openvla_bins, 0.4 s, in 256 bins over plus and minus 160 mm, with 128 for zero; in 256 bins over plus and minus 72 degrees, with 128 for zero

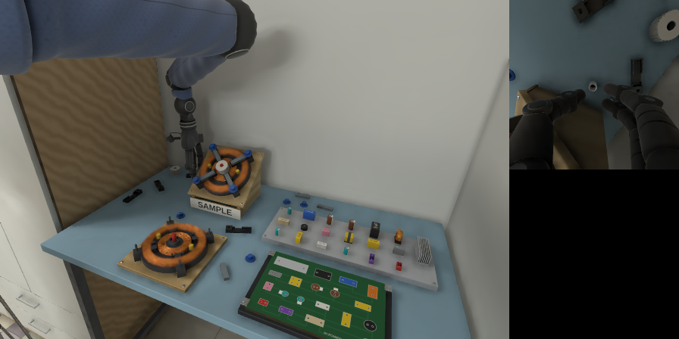R -236 7 1152, 5 91 42, 4 -42 91, 29, tips 0 -27 177, 15 25 178, -15 25 178. Base. Camera 583, 1 -90 -44

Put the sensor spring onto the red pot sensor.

128 140 135 128 128 128 49 128 128 128 128 128 128 128 128 128 128 128 128
